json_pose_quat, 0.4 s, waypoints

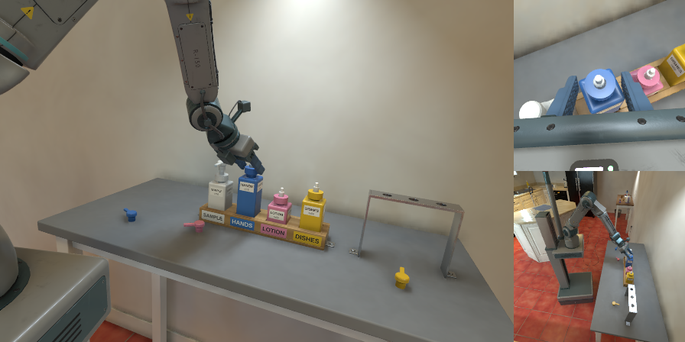R 602 -270 171, 61 -43 -66, -57 -82 0, 54. Base. Camera -173 -338 367, 96 7 -26, 9 -99 8
{"arm": {"position": [0.602, -0.270, 0.171], "rotation": [0.125, 0.870, -0.273, 0.391], "gripper": 0.054}, "base": [0.000, 0.000, 0.000]}

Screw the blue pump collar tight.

{"arm": {"position": [0.604, -0.271, 0.170], "rotation": [0.034, 0.957, -0.125, 0.260]}}
